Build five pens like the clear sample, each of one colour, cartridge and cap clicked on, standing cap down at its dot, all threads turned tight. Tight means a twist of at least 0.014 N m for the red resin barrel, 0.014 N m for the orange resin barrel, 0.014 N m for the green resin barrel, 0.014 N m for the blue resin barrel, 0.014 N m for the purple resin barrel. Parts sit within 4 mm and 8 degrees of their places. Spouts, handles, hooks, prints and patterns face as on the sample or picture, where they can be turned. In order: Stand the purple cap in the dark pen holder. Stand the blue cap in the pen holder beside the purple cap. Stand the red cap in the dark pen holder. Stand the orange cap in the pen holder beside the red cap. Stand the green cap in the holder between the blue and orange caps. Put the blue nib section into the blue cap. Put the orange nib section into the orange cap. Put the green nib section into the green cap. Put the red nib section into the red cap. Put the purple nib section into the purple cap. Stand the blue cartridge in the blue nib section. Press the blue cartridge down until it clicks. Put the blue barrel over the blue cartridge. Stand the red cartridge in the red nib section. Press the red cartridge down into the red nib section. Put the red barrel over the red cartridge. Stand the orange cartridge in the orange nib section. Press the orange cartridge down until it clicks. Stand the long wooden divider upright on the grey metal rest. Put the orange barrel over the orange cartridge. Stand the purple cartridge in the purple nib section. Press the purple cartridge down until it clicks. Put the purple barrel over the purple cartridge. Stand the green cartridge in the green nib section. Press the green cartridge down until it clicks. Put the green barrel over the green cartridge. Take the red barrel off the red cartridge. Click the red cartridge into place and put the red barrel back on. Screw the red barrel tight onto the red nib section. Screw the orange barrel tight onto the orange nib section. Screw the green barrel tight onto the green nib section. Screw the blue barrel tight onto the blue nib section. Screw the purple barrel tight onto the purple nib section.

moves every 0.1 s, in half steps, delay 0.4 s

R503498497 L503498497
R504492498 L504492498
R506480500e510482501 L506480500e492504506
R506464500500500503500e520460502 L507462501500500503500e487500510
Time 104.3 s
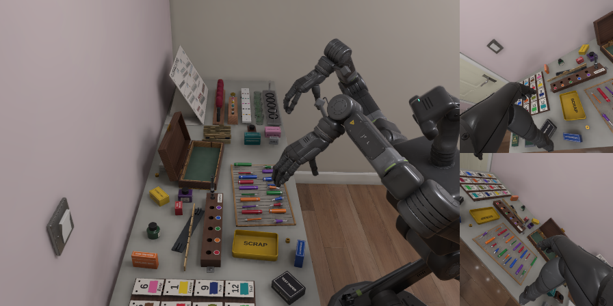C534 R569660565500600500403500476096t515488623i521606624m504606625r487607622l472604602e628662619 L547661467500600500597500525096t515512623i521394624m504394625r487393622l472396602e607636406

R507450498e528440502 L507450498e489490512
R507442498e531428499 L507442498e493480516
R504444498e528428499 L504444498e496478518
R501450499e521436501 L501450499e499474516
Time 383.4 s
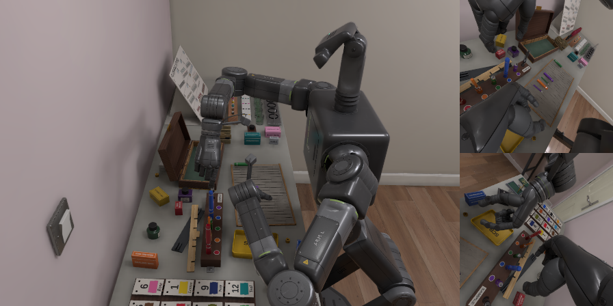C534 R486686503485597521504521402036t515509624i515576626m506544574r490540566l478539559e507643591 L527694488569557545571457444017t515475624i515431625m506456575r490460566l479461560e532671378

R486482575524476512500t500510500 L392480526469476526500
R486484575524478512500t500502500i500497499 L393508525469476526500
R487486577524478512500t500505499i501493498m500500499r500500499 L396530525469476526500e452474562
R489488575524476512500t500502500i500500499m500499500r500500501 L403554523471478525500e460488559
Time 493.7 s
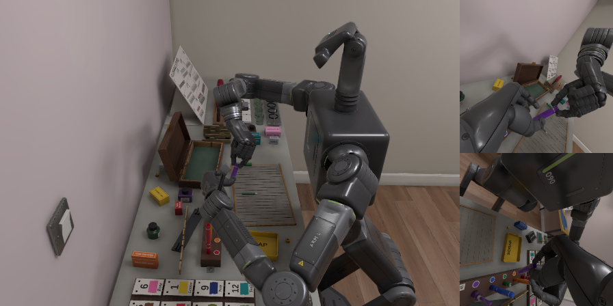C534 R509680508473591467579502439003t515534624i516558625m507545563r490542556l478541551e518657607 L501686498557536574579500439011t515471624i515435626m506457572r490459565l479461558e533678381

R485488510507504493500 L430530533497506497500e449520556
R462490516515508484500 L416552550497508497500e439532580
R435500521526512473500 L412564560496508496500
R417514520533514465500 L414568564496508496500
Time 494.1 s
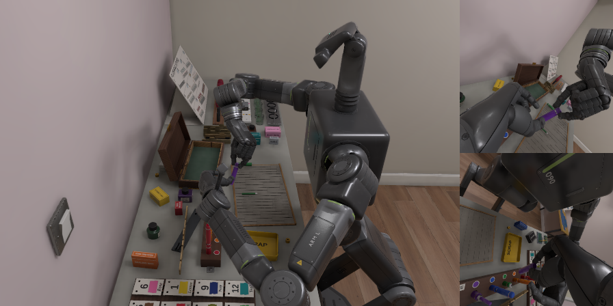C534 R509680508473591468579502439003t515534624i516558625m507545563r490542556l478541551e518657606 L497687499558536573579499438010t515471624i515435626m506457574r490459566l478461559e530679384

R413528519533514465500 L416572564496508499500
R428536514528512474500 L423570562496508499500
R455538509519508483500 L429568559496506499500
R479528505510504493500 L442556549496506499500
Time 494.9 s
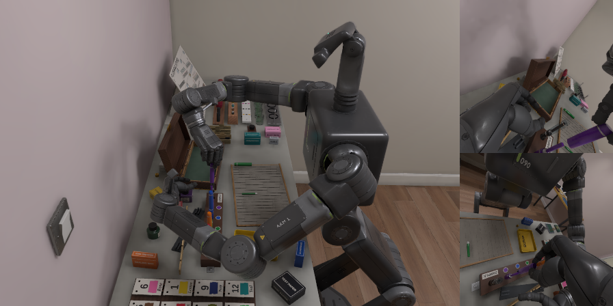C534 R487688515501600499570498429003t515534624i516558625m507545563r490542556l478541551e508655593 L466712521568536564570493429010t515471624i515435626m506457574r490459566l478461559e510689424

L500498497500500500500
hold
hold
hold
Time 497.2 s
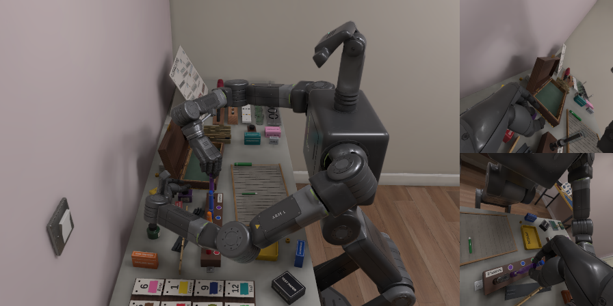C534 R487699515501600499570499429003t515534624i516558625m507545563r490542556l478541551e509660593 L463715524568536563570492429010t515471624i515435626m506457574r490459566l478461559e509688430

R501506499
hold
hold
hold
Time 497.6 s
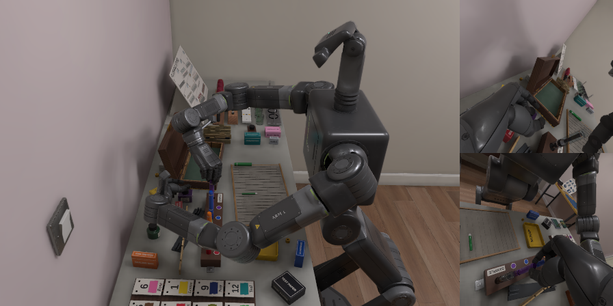C534 R487704515501600499570499429003t515534624i516558625m507545563r490542556l478541551e510662593 L463715524568536563570492429010t515471624i515435626m506457574r490459566l478461559e509688430

Rt501505499i501496499
Rt500499500i500499500
Ri500501500
Rt500498500i500502500
Rt500498500
Rt500497500i499503500
Rt500496500i499505500m500498503r500500503l500499502
Rt500498500m500498505r500499504l501498505
Rm500499507r500497504
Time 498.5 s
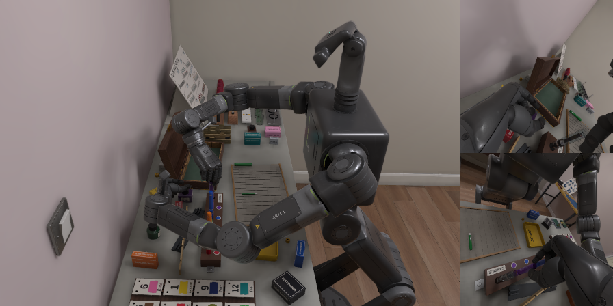C534 R487704515501600499570499429006t515531624i516560626m507545563r490542556l478541551e510662593 L463715524568536563570492429010t515471624i515435626m506457574r490459566l478461559e509688430

Rr500499505l500499503
R503494500m500500503l500500502
R503488500m500500502r500500504l500500502e497492500
R501476499m500500502r500500502e496484502
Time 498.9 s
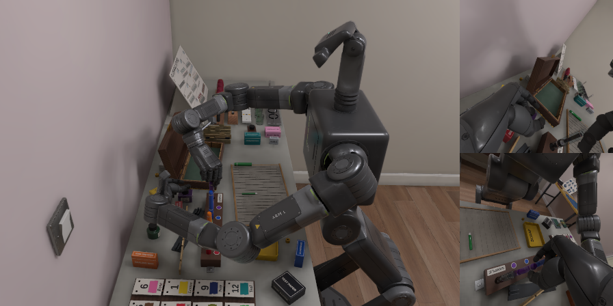C534 R487704515501600499570499429011t515528624i515565626m507543568r490541560l479539555e510662593 L463715524568536563570492429010t515471624i515435626m506457574r490459566l478461559e509688430

R501464499m500500502r500500502l500500502e494478500
R501462499m500500502r500500502
R503476500m499500502
Rl501500501
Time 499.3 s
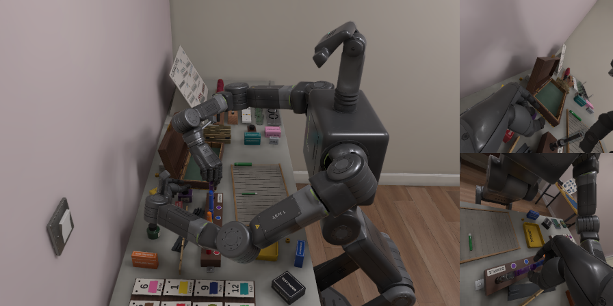C534 R488702515501600499570499429011t515528624i515565626m507543571r490540564l478539558e510661593 L463715524568536563570492429010t515471624i515435626m506457574r490459566l478461559e509689430

hold
Rm500501501
hold
Rt500496501i499506501
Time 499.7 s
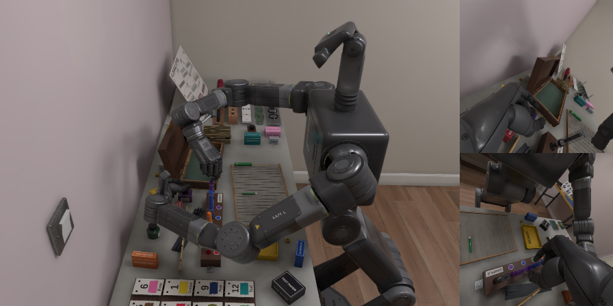C534 R488698515501600499570499429011t515528624i515565626m506543573r490540566l479539559e509658593 L463715524568536563570492429010t515471624i515435626m506457574r490459566l478461559e509689430

Rt500484502i499519502
Rt500470501i500532500
Rt501465498i501533497
Rt501473497i501522496
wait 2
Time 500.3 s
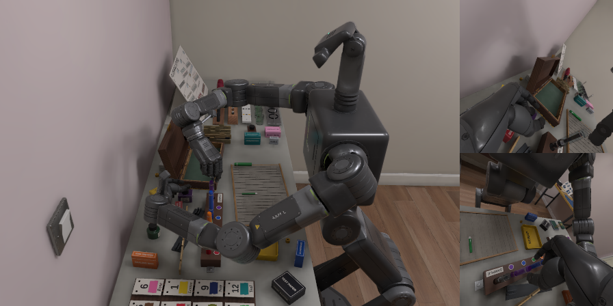C534 R488698515501600499570499429034t515514627i514583628m506544574r490540566l479539560e509659593 L463715524568536563570492429010t515471624i515435626m506457574r490459566l478461559e509689430

hold
R506494500500502500500t499506501i500497501
R510490504500504500500t499512501i500492501
R516494510500508500500t500515500i500489501
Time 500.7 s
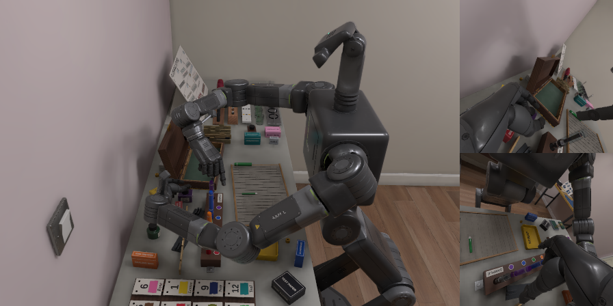C534 R488698515501600499570499429071t516489623i515605624m506544574r490540566l479539560e509659593 L463715524568536563570492429010t515471624i515435626m506457574r490459566l478461559e509689430

R524502515499512499500t500514495i500488499
R533512521500516497500t500513488i500488492
R539518526500520497500t501512484i500486485
R542524529500524497500t501510487i501488484
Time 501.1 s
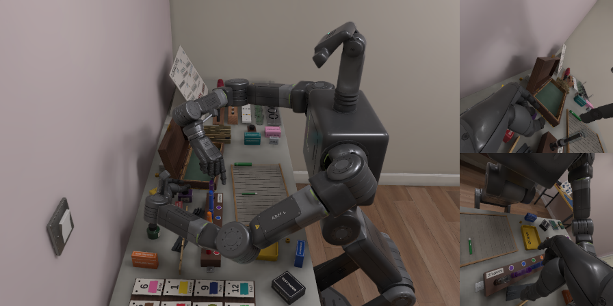C534 R489697516501600499568499427057t515499624i515597625m506544574r490540566l479539560e510658595 L463715524568536563570493429010t515471624i515435626m506457574r490459566l478461559e509689430

R544528529500524497500t501511493i501490490
R546530530500524497500t501510497i502490496
R544532529500524497500t501511499i501490499
R543534530500524497500t501508500i502488500
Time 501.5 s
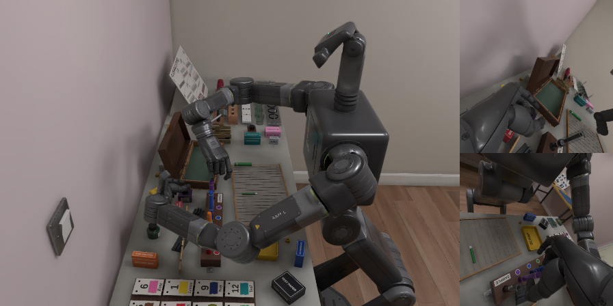C534 R496700521502600499558497419032t516515609i516579612m506544574r490540566l479539560e517661604 L463715524568536563570492429010t515471624i515435626m506457574r490459566l478461559e509689430

R542534529500522497500i501493500
R542536529500522497500t500503500i500495500
R542536526500522497500t500505500i500496500
R542538526499522499500t499496499i500497499m500500499r500500499e559494540
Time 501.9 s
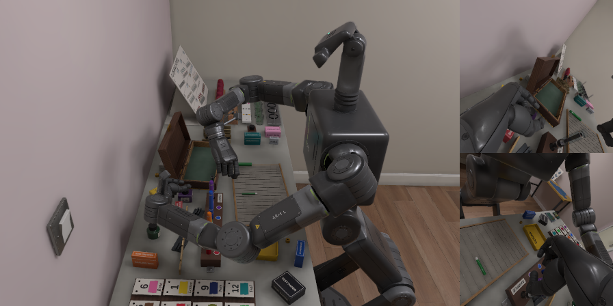C534 R504707527504600498544496410014t517527607i517567608m506544574r490540566l479539560e528663614 L463715524568536563570492429010t515471624i515435626m506457574r490459566l478461559e509689430

R542538526499522499500t500498500i500498500m500500501r500500499
R540538527500522497500t500502500m500500501r500499500
R540538525500522497500t501503500m500500501r500500501
R537540525500520497500t500504500
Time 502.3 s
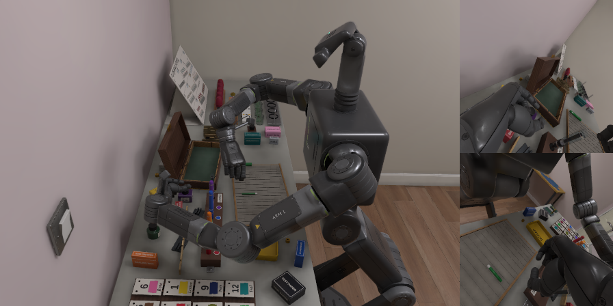C534 R512715533505600497530495405006t517531607i518561608m506544574r490540566l479539560e539664622 L463715524568536563570492429010t515471624i515435626m506457574r490459566l478461559e509689430

R536540523500520497500t500501499i500497499m500500499r500500499l500500499
R532538519500516497500t500501500i500499500r500500499l500499500
R524534515500514500500t500501499i500498499l500500499
R519528510500508500500t500501500i500501500l500500501
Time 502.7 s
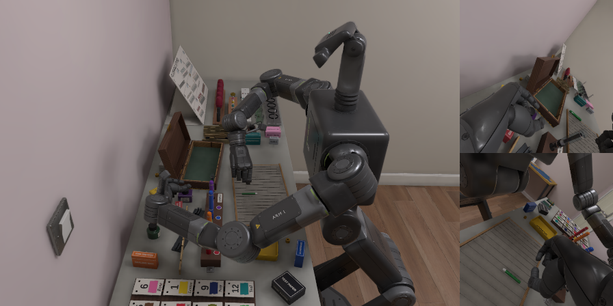C534 R520723538506600496515495401006t517532607i518561608m506543575r490540567l479539560e550662628 L463715524568536563570492429010t515471624i515435626m506457574r490459566l478461559e509689430

R511522505500506500500m500500501
R507512501
hold
hold
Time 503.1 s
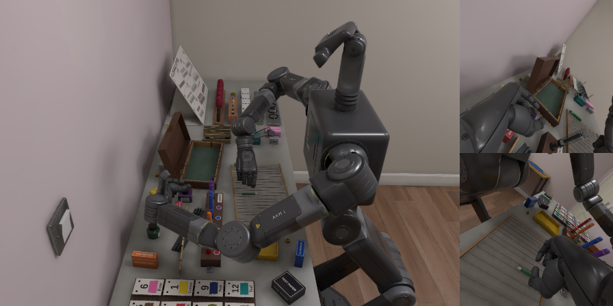C534 R525730542507600495505494400003t517533606i518559608m506543574r490540566l479539559e557662630 L463715524568536563570492429010t515471624i515435626m506457574r490459566l478461559e509689430

R500498497
hold
R500510497
R500532497
R501544499
R501540499
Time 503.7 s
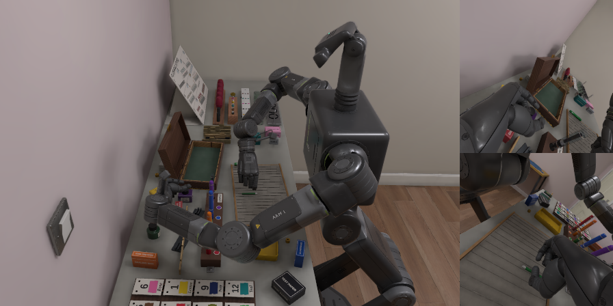C534 R525732542507600495504494400004t517534606i518561608m506543574r490540566l479539560e558662630 L463715524568536563570492429010t515471624i515435626m506457574r490459566l478461559e509689430

R501524499
hold
hold
hold
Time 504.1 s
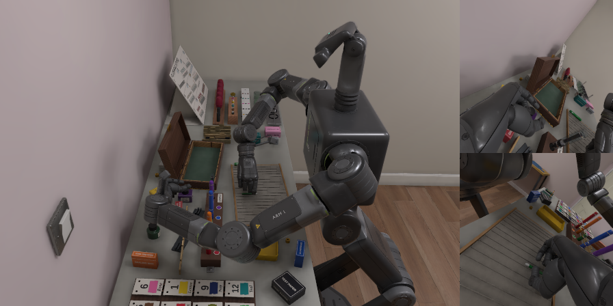C534 R525739542507600495504494400004t517534606i518561608m506543574r490540566l479539560e557665629 L463715524568536563570492429010t515471624i515435626m506457574r490459566l478461559e509689430

hold
R500500500
R501502499
R501504499
hold
R501502499
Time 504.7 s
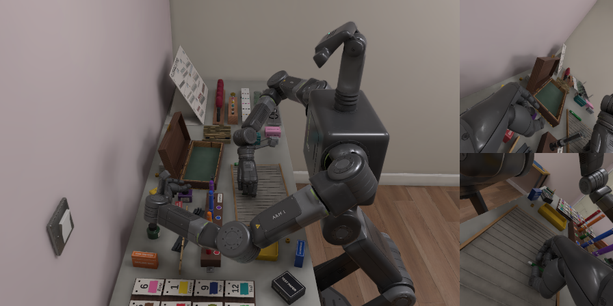C534 R525740542507600495504494400004t517534606i518561608m506543574r490540566l479539560e556666629 L463715524568536563570492429010t515471624i515435626m506457574r490459566l478461559e509689430

R501502499
R501504499
R501504499
R501498499
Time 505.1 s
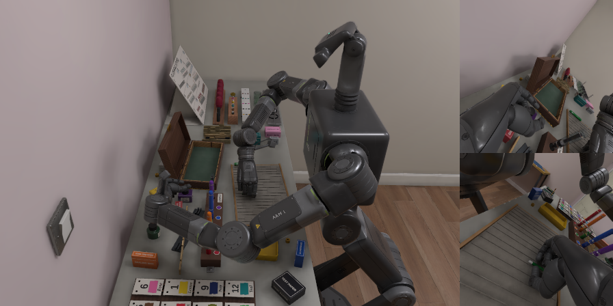C534 R525741542507600495504494400004t517534606i518561608m506543574r490540566l479539560e556666629 L463715524568536563570492429010t515471624i515435626m506457574r490459566l478461559e509689430

hold
hold
hold
hold
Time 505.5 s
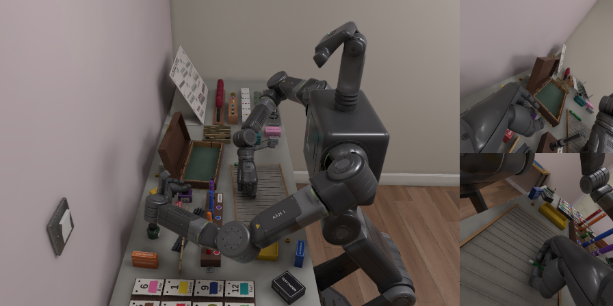C534 R525742542507600495504494400003t517534606i518560607m506543574r490540566l479539560e556667629 L463715524568536563570492429010t515471624i515435626m506457574r490459566l478461559e509689430

hold
R501500499t500501500i500499500
R501502499t500504500i500495500
hold
R501502499t500499500
Ri500496501
Ri500496501
Ri500496501
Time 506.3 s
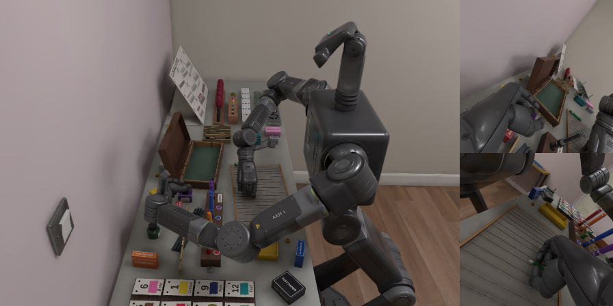C534 R525742542507600495504494400001t517534607i518558607m506543574r490540566l479539560e556667629 L463715524568536563570492429010t515471624i515435626m506457574r490459566l478461559e509689430

Rt500501499i500500501
Rt500504498i500499499m500500498r500500499l500500498
Rm500500497r500500497l501500497
hold
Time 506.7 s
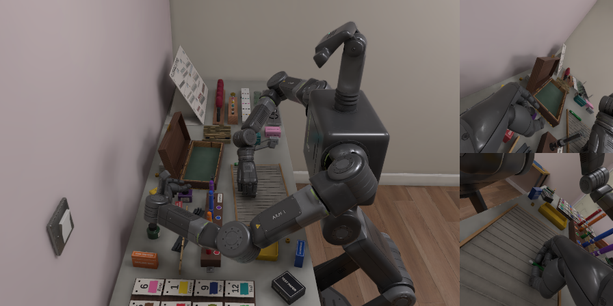C534 R525742542507600494504494400000t517533607i519554607m506543574r490540566l479539560e556667629 L463715524568536563570493429010t515471624i515435626m506457574r490459566l478461559e509689430

Rm500500497r500500497l501500497
Rm500500497r500500497
R501498499m500500497l500500498
R503492500
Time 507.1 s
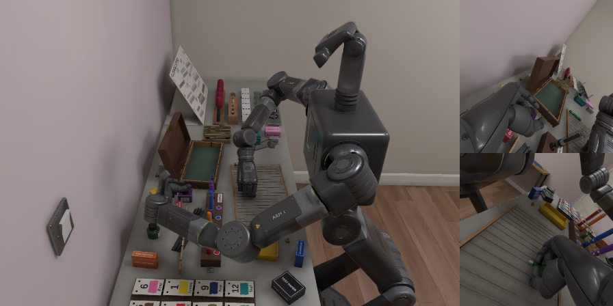C534 R525742542507600494504494400000t517534606i519554607m506543572r490540564l479539558e556667629 L463715524568537563570492429010t515471624i515435626m506457574r490459566l478461559e509689430

R503490503m500500497r500501499l500501498
R502494507i501497499r500501499
R500502508t500503499m500501498
R500508506r499501499
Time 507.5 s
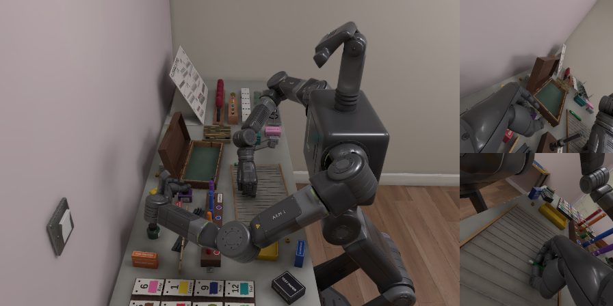C534 R525742542507600495504494400000t517535606i519554607m507543569r490540561l479539555e556667629 L463715524568536563570492429010t515471624i515435626m506457574r490459566l478461559e509689430

R503510500
R503508497i500497499
R503504497t501503500
R503498497i500498500
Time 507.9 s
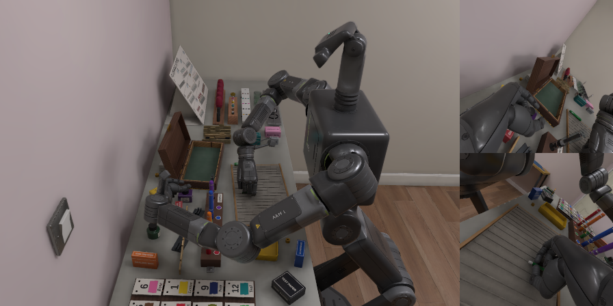C534 R525742544507600495504494400000t517536605i519554607m507544566r490541560l479540554e557666629 L463715524568536563570492429010t515471624i515435626m506457574r490459566l478461559e509689430

R501492499
R501486499
R503484497
hold
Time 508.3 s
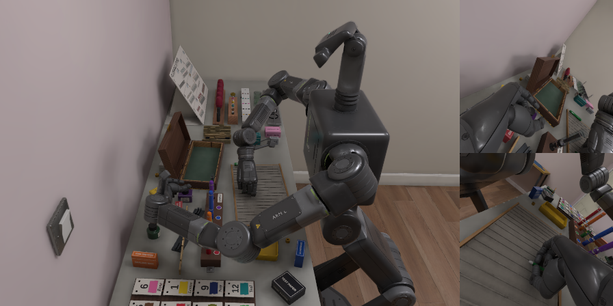C534 R525742544507600495504494400000t517536605i519553607m507544566r490541559l479540554e557666629 L463715524568537563570492429010t515471624i515435626m506457574r490459566l478461559e509689430

hold
hold
hold
hold
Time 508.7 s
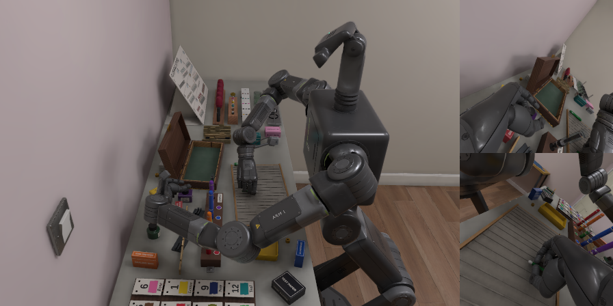C534 R525740544507600495504494400000t518536606i519553608m507544566r490541559l479540554e558665630 L463715524568536563570492429010t515471624i515435626m506457574r490459566l478461559e509689430

R498478496501498501500t501505497i501495497 L506482497500500503500t500499500i500503500
R494456494499494504500t501508495i501492495m500500499r500501499l500501499 L513464493502502507500t500494499i501507498m500500499l500500499
R483428486493484513500t501509495m500500498r500501498 L525436485503504517500t500498500i501503500m500499500l501500500
R474412481488474521500t501510495i502491495l500501498 L538420478503506525500t500497499i501504499
R464402471485464530500m500501498r500501498 L550404473505506532500t500492498i501508498m500500498r500500498l500500499
R457404467482458536500r500501498 L559402470506508537500t500501500i500499500m500500501r500500501l500500501e511472425
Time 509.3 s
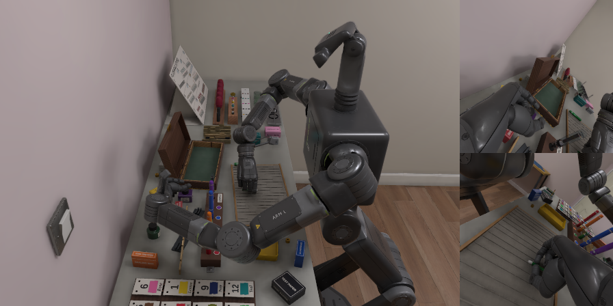C534 R525736543506600495506494400000t518536606i519553608m507544566r490541559l478541553e558664630 L463712524568538563570494429008t515470624i515437625m506457574r490459566l478461559e509688428

R451410464480454539500 L567402473508510541500t500502501i499496501m500500501e513468426
R447416466480454539500 L573408476507510542500l500500501
R447422466480452539500 L576424484506510539500
R447426466478452540500 L572442494505508535500
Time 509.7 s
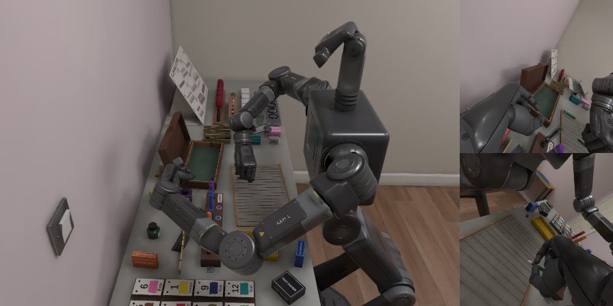C534 R517719538490598485529488405000t518536607i520553608m507545564r490543557l478542552e555661630 L472696519561549562567510426000t515464623i516444624m506456573r490459565l479461559e511684415

R448430467478454540500e453504477 L558470506505506524500
R451438470481456537500e453502477 L541492512503504514500
R460452475485466530500 L521504509
R471466481488474521500
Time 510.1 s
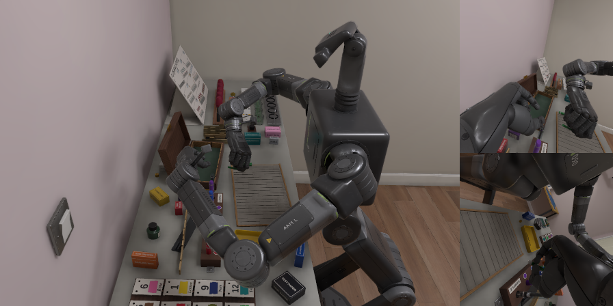C534 R506703531473589465561488422000t518536607i520553608m507545563r490543556l478542551e547662626 L485681516549562561557530423006t515469624i515438625m506456575r490459566l478461560e513679403

R486482489495486511500
hold
R501498499
hold
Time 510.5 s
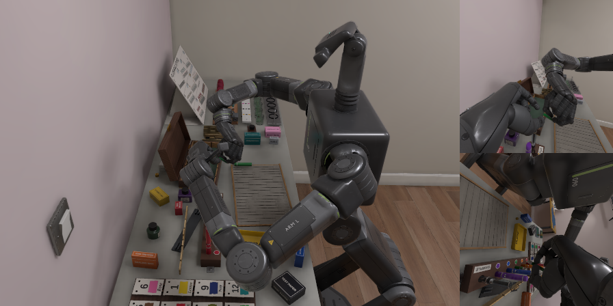C534 R497692526466578447580495441000t518536607i520553608m507545563r490543556l478542551e539663622 L490681518546565561553534423007t515469624i515438625m506456575r490459566l478461560e514679403

hold
hold
hold
hold
hold
